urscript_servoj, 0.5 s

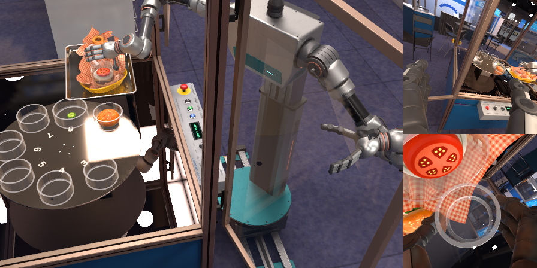R joints 38 87 -67 121 14 -91 58, 482 -673 1124, 34 -81 -48, 89 11 44, 86, tips 0 -55 145, 23 46 147, 0 49 146, -23 47 147. L joints -9 49 55 99 -60 84 -124, 416 527 1335, 71 -69 -14, -64 -72 28, 126, tips 0 76 145, 23 -74 147, 0 -74 147, -23 -74 147. Torso joints 839. Base. Camera 1457 949 2404, -52 -49 -70, -70 71 2
servoj([0.6675, 1.5146, -1.1769, 2.1195, 0.2426, -1.5908, 1.0088]) # right
rq_move(81) # right
set_thumb([0.000, -0.055, 0.145]) # right
set_index([0.023, 0.046, 0.147]) # right
set_middle([0.000, 0.049, 0.146]) # right
set_ring([-0.023, 0.047, 0.147]) # right
servoj([-0.1546, 0.8555, 0.9632, 1.7258, -1.0558, 1.4678, -2.1596]) # left
rq_move(0) # left
set_thumb([0.000, 0.076, 0.145]) # left
set_index([0.023, -0.074, 0.147]) # left
set_middle([0.000, -0.074, 0.147]) # left
set_ring([-0.023, -0.074, 0.147]) # left
set_torso([0.839])
set_base([0.000, 0.000, 0.0000])

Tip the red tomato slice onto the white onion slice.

servoj([0.6506, 1.4832, -1.1942, 2.1097, 0.1621, -1.6486, 1.0075]) # right
rq_move(112) # right
set_thumb([0.000, -0.044, 0.146]) # right
set_index([0.023, 0.041, 0.147]) # right
set_middle([0.000, 0.042, 0.146]) # right
set_ring([-0.023, 0.042, 0.147]) # right
